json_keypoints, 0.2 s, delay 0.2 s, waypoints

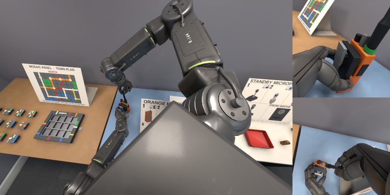R 446 -208 246, -1 38 -93, 4 -92 -38, 1, tips 13 31 104, 20 45 105, 5 46 105, -8 36 47, -18 35 43. L 458 -184 47, 28 -78 -56, -94 -34 0, 51, tips 13 -8 104, 21 -72 105, 7 -72 106, -9 -36 47, -18 -35 42. Base. Head -45 57. Camera 101 -51 738, 38 -39 -84, -71 -70 0
{"right": {"points": [448.0, -253.3, 357.4, 446.0, -197.9, 250.4, 446.9, -217.7, 242.3], "thumb": [13.0, 31.3, 103.8], "index": [19.9, 45.1, 104.7], "middle": [4.7, 45.6, 105.3], "ring": [-8.2, 35.6, 47.3], "little": [-18.4, 35.4, 42.9]}, "left": {"points": [424.4, -90.6, 113.8, 424.4, -196.5, 47.0, 491.7, -172.5, 47.2], "thumb": [13.4, -8.2, 104.3], "index": [20.9, -72.3, 105.4], "middle": [6.6, -72.2, 105.7], "ring": [-8.8, -36.4, 46.7], "little": [-18.5, -35.4, 42.5]}, "base": [0.0, 0.0, 0.000], "head": [-0.791, 0.995]}

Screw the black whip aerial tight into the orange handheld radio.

{"right": {"points": [408.8, -231.9, 357.2, 455.0, -203.2, 249.7, 439.3, -213.0, 242.2], "thumb": [14.1, 42.1, 100.1], "index": [18.8, 39.9, 102.8], "middle": [4.6, 38.8, 101.9], "ring": [-8.2, 35.8, 47.3], "little": [-18.0, 35.0, 42.8]}, "left": {"points": [425.8, -90.3, 111.7, 431.2, -193.3, 44.2, 484.9, -174.9, 44.2], "thumb": [13.4, -45.2, 94.3], "index": [18.0, -52.2, 102.3], "middle": [5.4, -55.0, 102.0], "ring": [-8.1, -34.9, 47.1], "little": [-18.1, -35.4, 42.4]}, "base": [-0.1, -0.3, 0.000], "head": [-0.788, 0.994]}
